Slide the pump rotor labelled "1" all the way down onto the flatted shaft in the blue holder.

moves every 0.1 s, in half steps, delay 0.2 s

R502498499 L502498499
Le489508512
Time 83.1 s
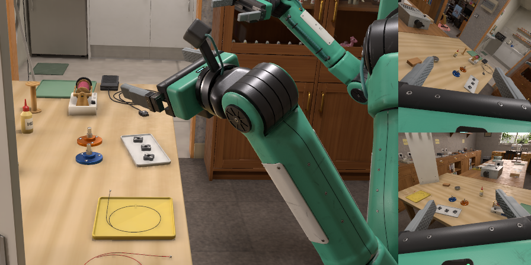C521 R521551633421506439439482577110e635603646 L487551446436507577570464562110e578621405

Le473518533
Le461524546
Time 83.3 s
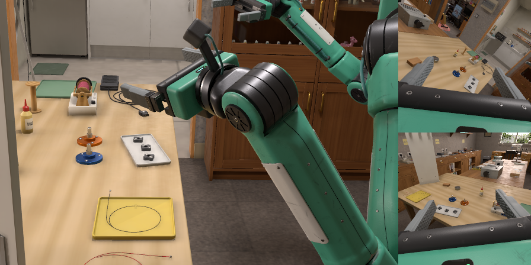C521 R521550633421506439439482577110e635603646 L487551446436507577570464562110e577621405

L502498499e456524549
Le457520551
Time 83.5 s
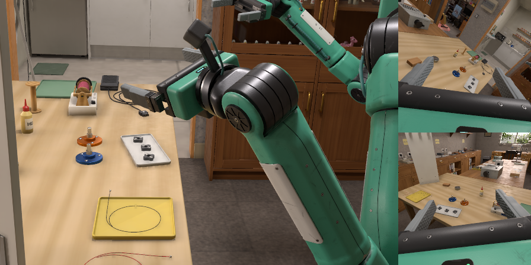C521 R521551633421506439439482577110e635603646 L487551446436507577570464562110e573624410

L502500499500500500460e458516549
L502510516492498494460e474504522
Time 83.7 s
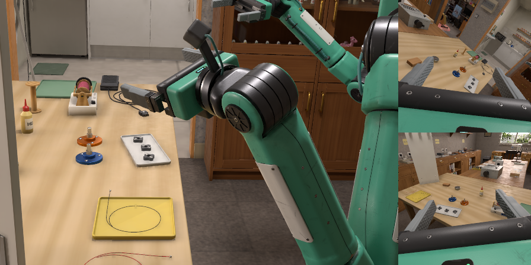C521 R520551633421506439439483577110e635603646 L487551446436507577570464562110e568626416

L499524539480496486460e490490484
L499538564469496477500e492472454
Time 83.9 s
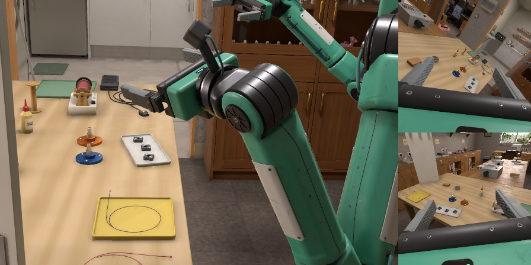C521 R520551633421506439439483577110e635603646 L486552448436510576569464563110e565627419

L501550582460496472500e482458438
L500552591458496470460e462444433
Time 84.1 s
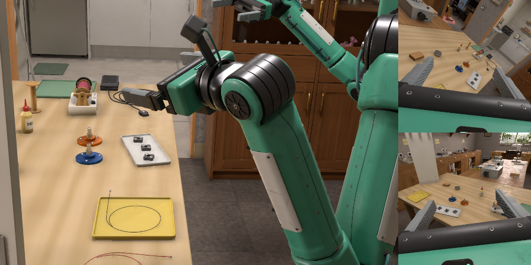C521 R521550633421506439439482577110e635603646 L486556454436524574565466567091e565625415

L502552595458496472468e439432435
L504550596462496475500e421426445
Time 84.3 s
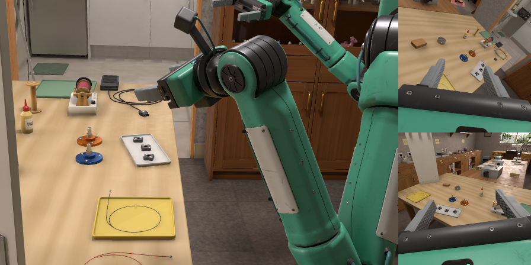C521 R521550633421506439439482577110e635603646 L486562464439542567561470574062e561619408

L507548597467498478500e409418460
L505546598472500480500e400416480
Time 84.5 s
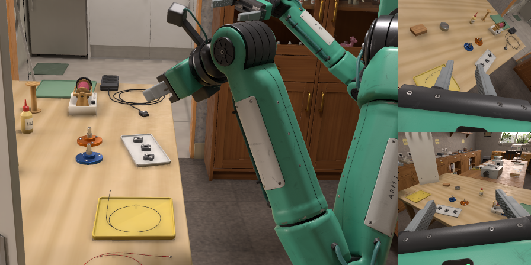C521 R520551633421506439439483577110e635604646 L486568475443557559557475578038e553611402

L505544598475500483500e393426508
L505544598478500486500e395448539
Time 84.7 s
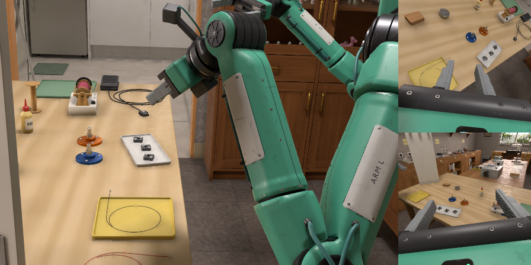C521 R520550633421506439439482577110e635603646 L486573486448567552555480581038e543603399

L503542599481500490500e404476572
L503542599484502491500e419502596
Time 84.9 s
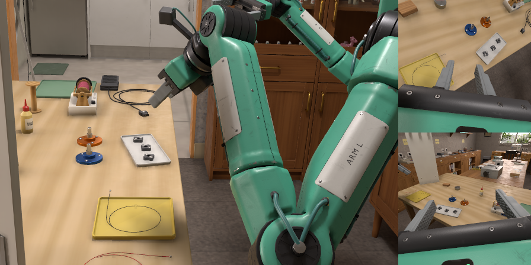C521 R520551633421506439439483577110e635603646 L486578496451574546554484583038e531597402

L504540601485504493500e428498596
L502542601487504494500e439498592
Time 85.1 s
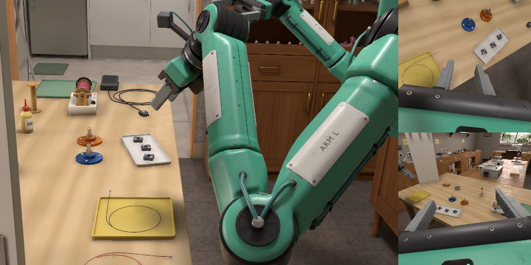C521 R520551633421506439439483577110e635603646 L486583507454579541553488584038e522597412

L500544602490502495500e448492586
L497548601492502496500e460498584
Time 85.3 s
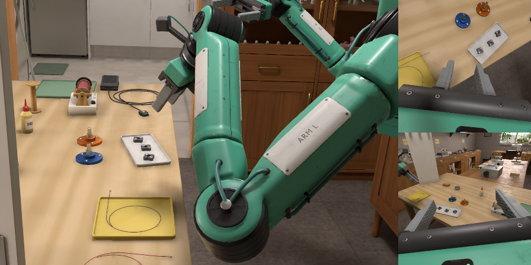C521 R520551633421506439439483577110e635603646 L486588518456582537554491584038e515596421

L495548599493504498500e464494578
L493552596494504500500e472500578
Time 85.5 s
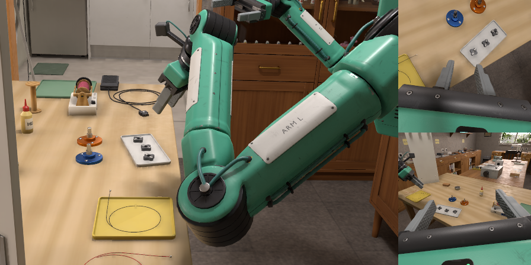C521 R521550633421506439439483577110e636603646 L485593528457584534554494584038e511595430

L488556593494504500500
L484558582496504501500
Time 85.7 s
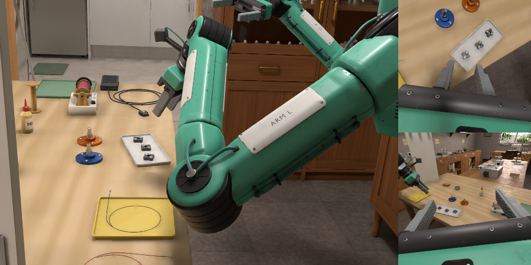C521 R521551633421506439439483577110e636603646 L484599539458585532555496583038e507595439

L482558568496504501500
L482550546
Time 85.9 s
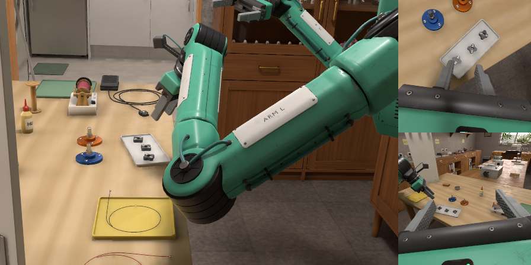C521 R521551634421506439439483577110e636603646 L482606548458586530556498583038e507597447

L483540529499500503500
L489524512
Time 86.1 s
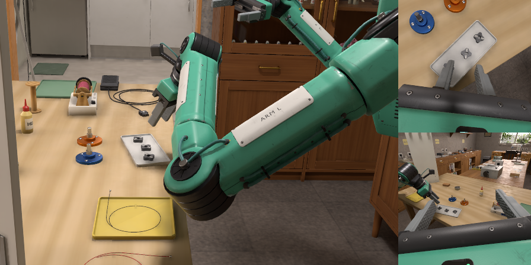C521 R521551634421506439439483577110e636603646 L480612553458586529557500582038e507599451

L497508503
hold
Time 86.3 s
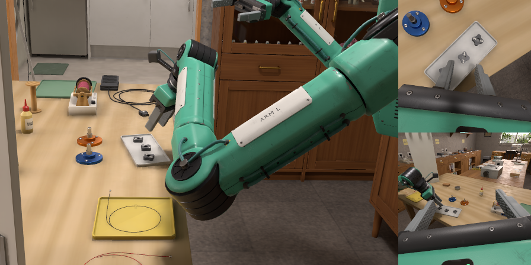C521 R521551633421506439439483577110e636603646 L479615555457586529557501582038e508600452

hold
hold
hold
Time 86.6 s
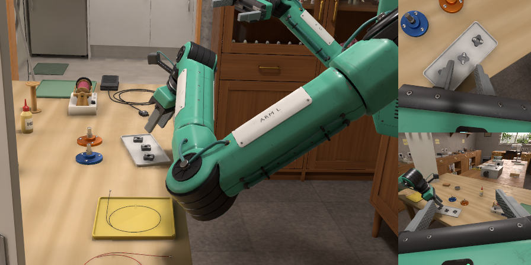C521 R521551633421506439439483577110e636603646 L479615555457586529557500582038e508600452

L501496497
hold
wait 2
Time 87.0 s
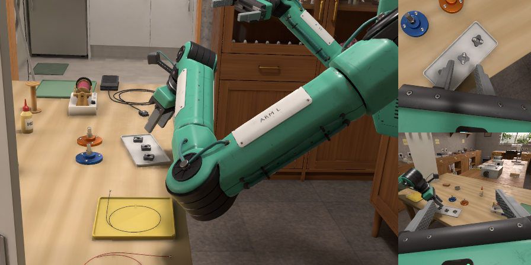C521 R521551633421506439439483577110e636603646 L479615555457586529557500582038e508600452

L492516503
L486536507
L481546511499502498500
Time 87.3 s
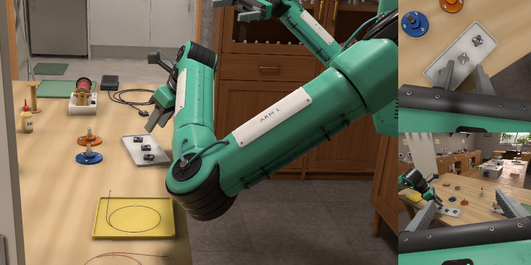C521 R521551633421506439439483577110e636603646 L478615555457585529557500582038e508600452

L481546513
L484540510
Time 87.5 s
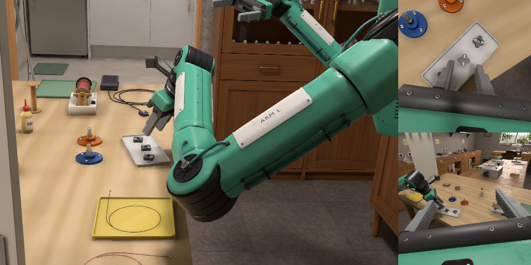C521 R521551633421506439439483577110e636603646 L476620556457586529557500582038e509601452

L488530508
L491518505
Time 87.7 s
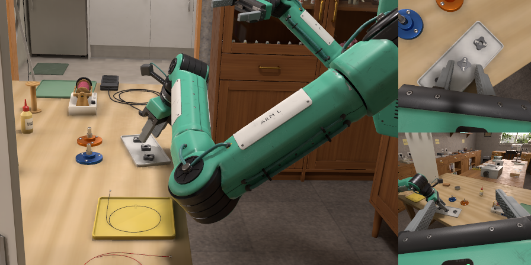C521 R521551633421506439439483577110e636603646 L474625558458586529557500582038e510602453

L495512504
hold
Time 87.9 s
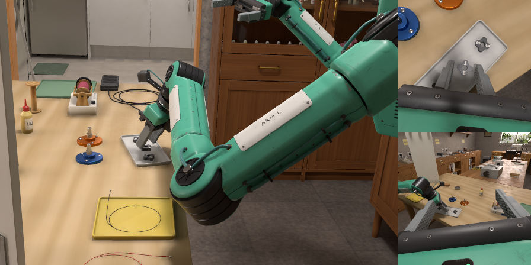C521 R521551633421506439439483577110e636603646 L473628559458586529557500582038e510603453

hold
hold
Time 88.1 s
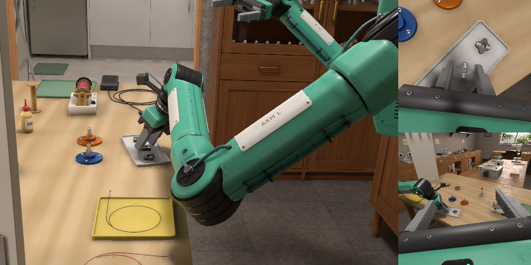C521 R521551633421506439439483577110e636603646 L472629559458586529557500582038e510603454

L501498497503500501462
hold
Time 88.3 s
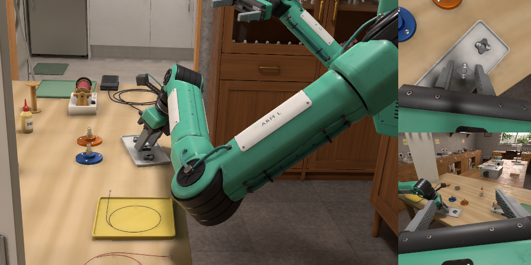C521 R521551633421506439439483577110e636603646 L472629559458586529557500582038e510603453

L501498497500500500500
hold
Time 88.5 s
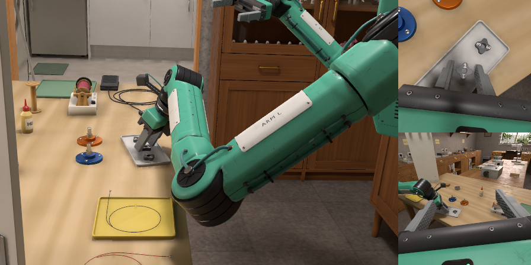C521 R521551633421506439439483577110e636603646 L472629559458585530557500582029e510603453

L500490500
L499476498
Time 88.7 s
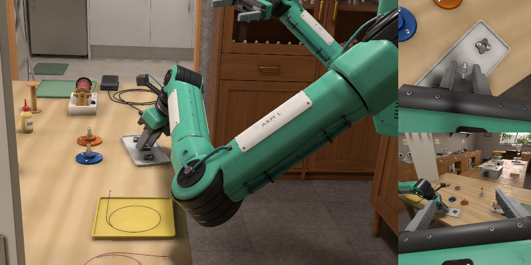C521 R521551633421506439439483577110e636603646 L472629559458586530557500582029e510603453

L494460494500510500500
L483448489500530500500
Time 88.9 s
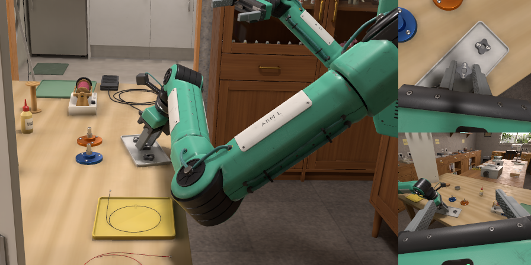C521 R521551633421506439439483577110e636603646 L472627559458586530557500582029e510602453

L472448482500548500500
L462452477500562500500
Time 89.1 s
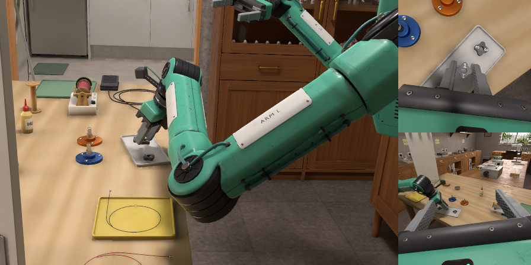C521 R521551634421506439439483577110e636603646 L470622558461586533565500576029e507599451

L457460475500568500500
L457468475500570500500
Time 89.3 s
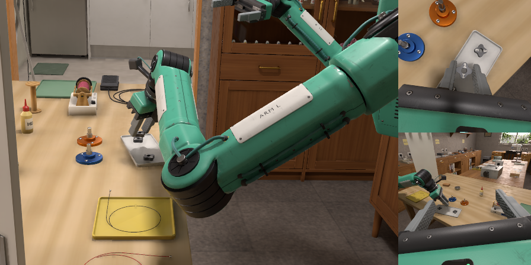C521 R521551633421506439439483577110e636603646 L466617556469586541581500559029e505594446

L457476473500570500500
L457480473501570502500
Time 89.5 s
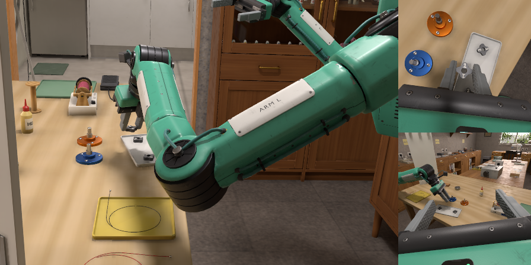C521 R521550633421506439439482577110e636603646 L462614553481586548593500537029e502588442

L457484473501570502500
L458490472499570503500e482478532
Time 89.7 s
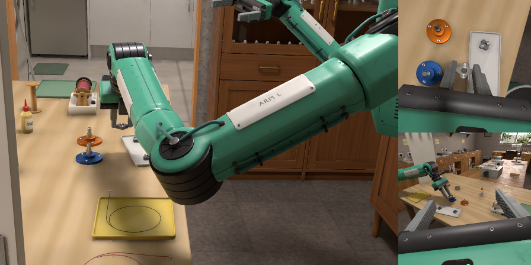C521 R521551633421506439439483577110e636603646 L457612550494586551599500511029e501585441

L458494472498570501500e481478547
L460498472498570501500
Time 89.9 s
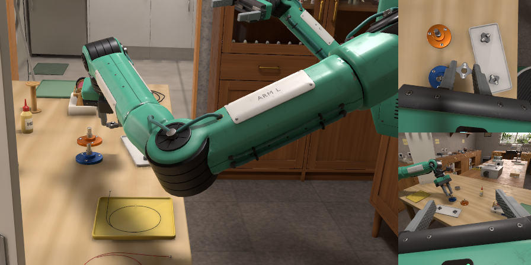C521 R521551633421506439439482577110e636603646 L452611547507586551599501485029e499582443

L461498473499570503500
L463504475499570503500
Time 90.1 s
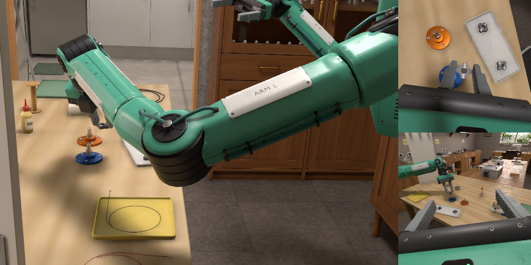C521 R520551633421506439439483577110e636603646 L447611544520586547592500460029e496579448

L466506476499568503500
L474510480499562503500
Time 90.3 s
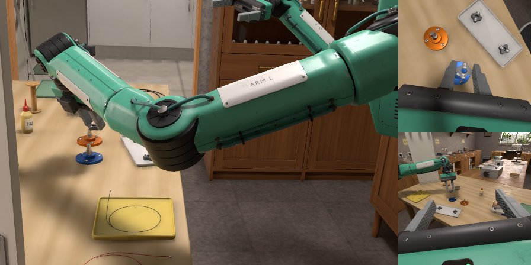C521 R520550633421506439439482577110e636603646 L443611542532586541578501438029e494575456

L481512483499552503500
L490514489499542503500
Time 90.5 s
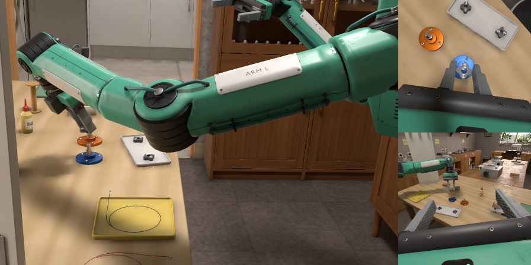C521 R520551633421506439439483577110e636603646 L440612539540586533562501421029e492570464

L495514493499528503500
L501512496
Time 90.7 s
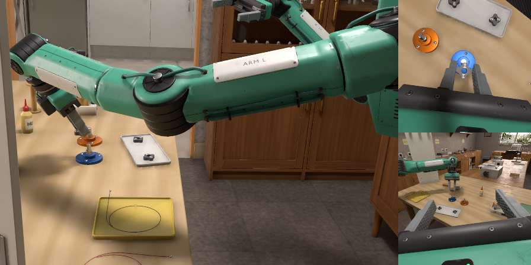C521 R521551633421506439439483577110e636603646 L438614538545586526548501412029e491567471

L501506497498502501500
L502504499
